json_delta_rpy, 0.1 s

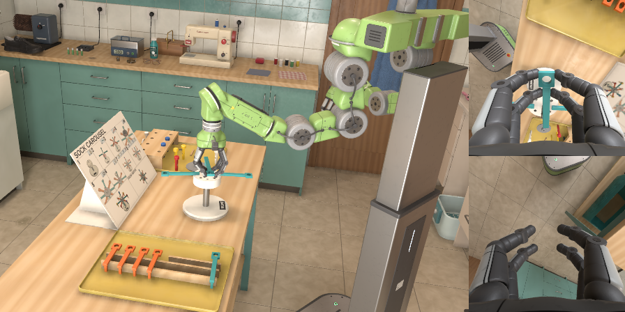R 448 -299 1053, 0 0 -100, 26 97 0, 34, tips 18 -25 146, 18 25 146, -18 25 146, -18 -24 147. L 298 552 1083, -2 2 -100, 54 84 0, 19, tips 18 17 145, 18 -18 145, -18 -12 145, -18 11 145. Base. Camera -779 1463 1809, 66 -62 -43, -66 -75 7

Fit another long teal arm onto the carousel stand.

{"left": {"position": {"x": -2.8, "y": 3.6, "z": -9.4}, "rotation": {"roll": 0.1, "pitch": 0.0, "yaw": -1.1}, "grip": 0.03}}
